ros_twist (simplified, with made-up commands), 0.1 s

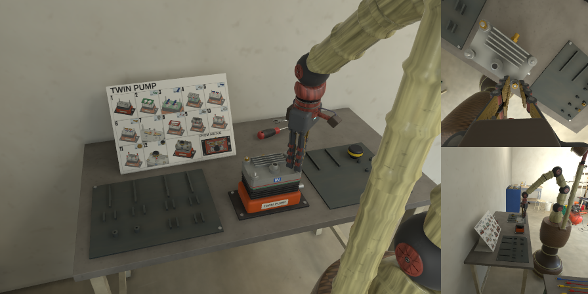R 461 80 972, 0 0 -100, 70 -72 0, 22. Base. Camera -275 417 1582, 80 -12 -59, -15 -99 0

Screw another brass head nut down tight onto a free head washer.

twist: {linear: {x: -0.010, y: 0.012, z: -0.006}, angular: {x: 0.00, y: 0.02, z: 2.17}}
gripper: {position: 0.022}
cmd_vel: {linear: {x: 0.000, y: 0.000}, angular: {z: 0.00}}
